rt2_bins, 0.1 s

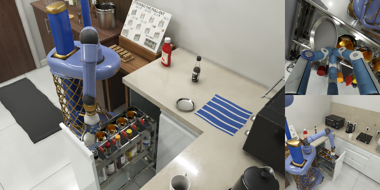R 277 -369 330, -2 -4 -100, 36 93 -5, 0, tips 0 -10 146, 5 4 143, -6 4 144. Base. Camera 980 -1163 1480, -33 69 -65, 90 43 1

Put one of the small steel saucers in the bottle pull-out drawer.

0 128 128 127 129 128 128 255 128 128 128 128 128 128 128 128 128 128 128 128
